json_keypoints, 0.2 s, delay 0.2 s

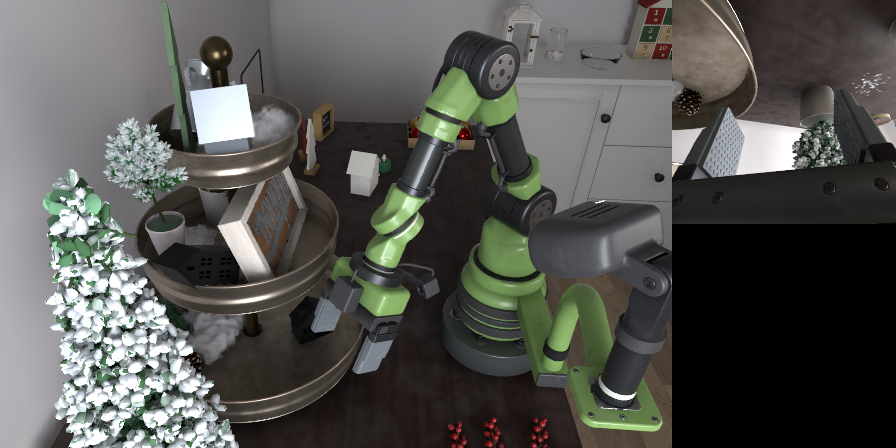R 242 195 933, 33 30 -90, -68 73 -1, 79. Camera 204 700 1468, 8 -82 -57, -100 -9 -1
{"arm": {"points": [202.0, 159.5, 1040.0, 275.4, 159.1, 933.0, 207.8, 231.5, 932.2]}}

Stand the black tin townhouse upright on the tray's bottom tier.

{"arm": {"points": [218.7, 224.6, 1072.9, 309.5, 189.2, 987.1, 258.2, 268.5, 957.2]}}
